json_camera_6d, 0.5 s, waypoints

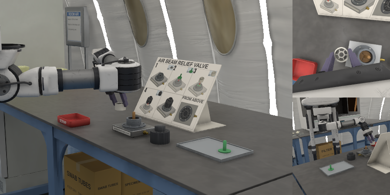R -107 22 1807, 25 78 58, 86 10 -51, 42. Base. Camera 464, 0 -98 -18
{"arm": {"position": [-0.107, 0.022, 1.807], "rotation": [0.451, -0.624, 0.639, 0.857, 0.100, -0.506], "gripper": 0.042}, "base": [0.000, 0.000, 0.000]}

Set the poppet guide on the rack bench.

{"arm": {"position": [-0.157, 0.080, 1.872], "rotation": [0.362, -0.639, 0.679, 0.910, 0.084, -0.405], "gripper": 0.031}, "base": [0.000, 0.000, 0.000]}
